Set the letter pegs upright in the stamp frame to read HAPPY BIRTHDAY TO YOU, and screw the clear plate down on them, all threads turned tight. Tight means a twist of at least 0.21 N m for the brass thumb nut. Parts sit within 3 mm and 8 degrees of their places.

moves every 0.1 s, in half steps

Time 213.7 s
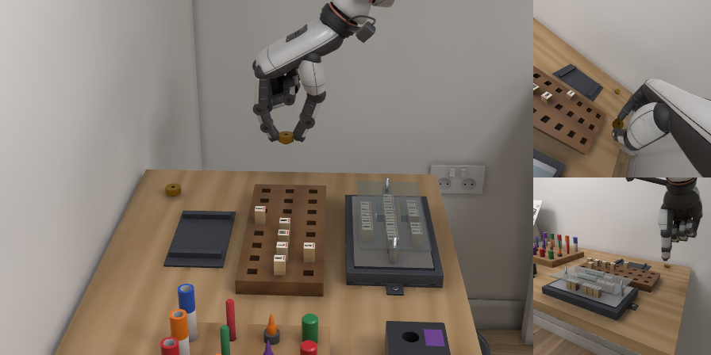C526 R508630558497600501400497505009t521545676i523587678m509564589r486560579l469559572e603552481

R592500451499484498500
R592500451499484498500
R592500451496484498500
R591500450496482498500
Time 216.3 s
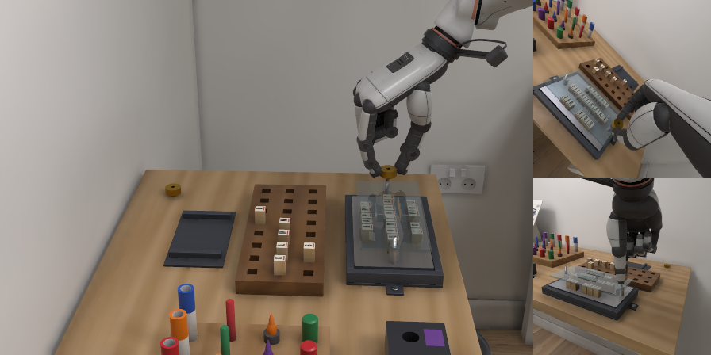C526 R547636538498600499402498482009t522545676i523587678m509564589r485561580l469559572e623540462

R499508498
R499508498
R501508497
R501506497
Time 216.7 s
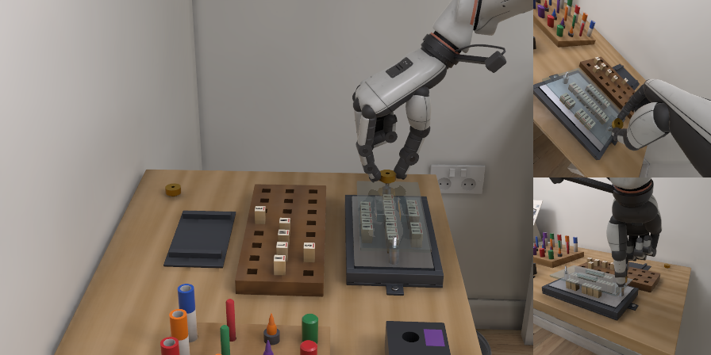C526 R546638538498600499402498482009t522545676i523587678m509564589r485561580l469559572e622541463

R502504499
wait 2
Rt503518494i502482494
Rt501506498i501494498
Rt500499500i500501500
Rt500499500i500501500
Rt500498500i500501500
Rt500498500i500502500
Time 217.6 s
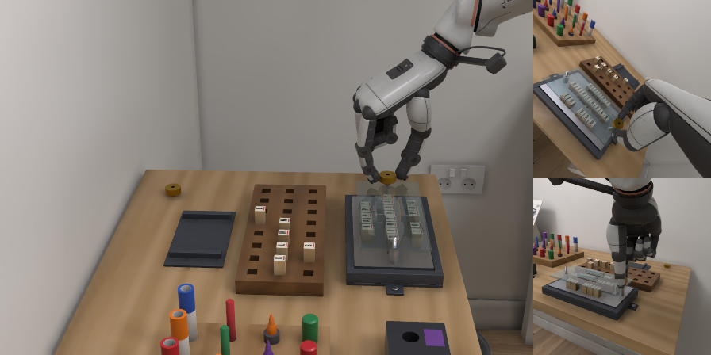C526 R546639538498600499402498482014t521542676i523590678m509564589r485561580l469559572e622541463

Rt500497500i500503500
hold
Ri499501500m500499505r500499502l500499502
R501500497m500498510r501499505l500497507
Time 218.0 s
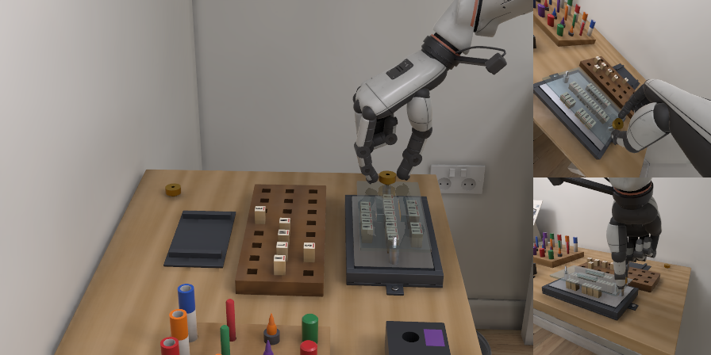C526 R547639538498600499402498482017t521540676i523593678m509563590r485561580l469559573e622541463

R502502496i499500500m500498510r501498505l500498505
Rm500500506r501498509l501497505
R501500497502500499500m500502505r500498507l502498504
Rm500500503r499499507l502498504
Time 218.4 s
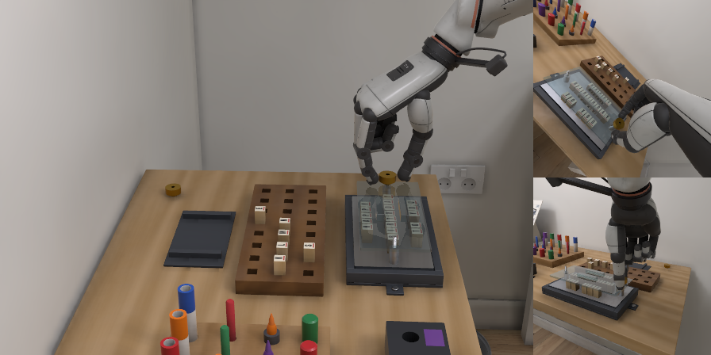C526 R547639538498600500402498482017t521540676i522593678m509563602r486557591l470555581e622541462

Rm499500503r499500503l501500503
Rt500502500i500497500m499499503r500500502l500501503
Rt500504500i500495500
Rt500504500i500494500m500500502
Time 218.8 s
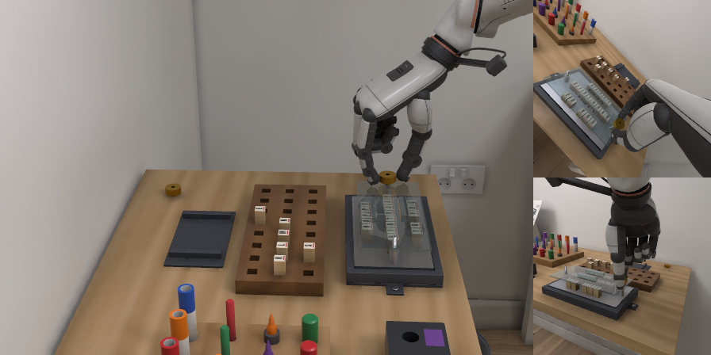C526 R547639538499600500402499482013t521542676i522591678m509561605r486557593l470555584e622541462

Rt500504500i500499499
Rt500503500
Rt500501500i500495499
Rt501504499i501490499m500500496r500500497l500501497
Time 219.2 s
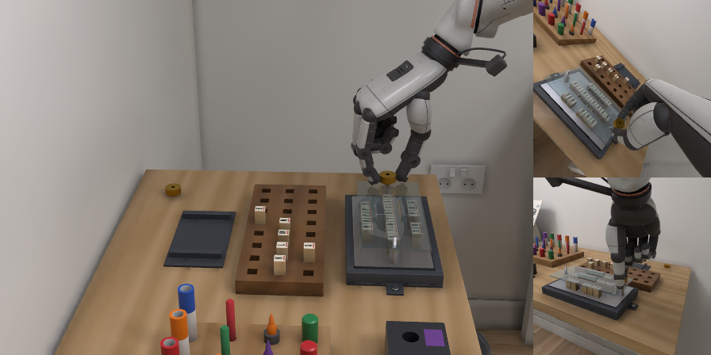C526 R547639538499600500402499482011t521544677i522590678m509562605r486557593l470555584e622541462

Rm500499495r500500496l501500496
Rt500505499i501491498m500500495r500500496l501501496
Rm500500495r500500496l501501496
Rm500500495r500500496
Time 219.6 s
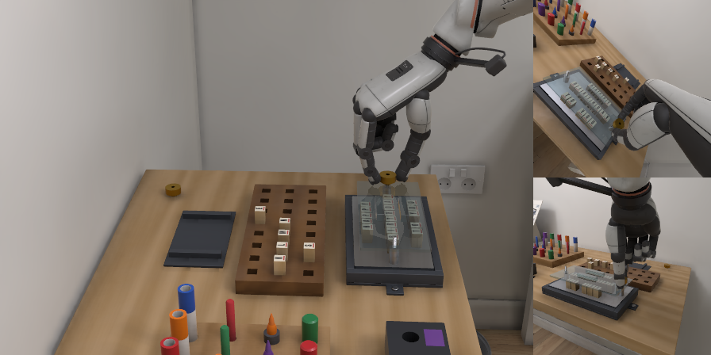C526 R547639538498600500402498482010t522544677i522588679m509562600r486557589l470557580e622541462

Ri501493498m500500496r500501496l500501497
Rm500500496r499501496l500501497
Rm500500496l500501497
Rm500501496r499501497
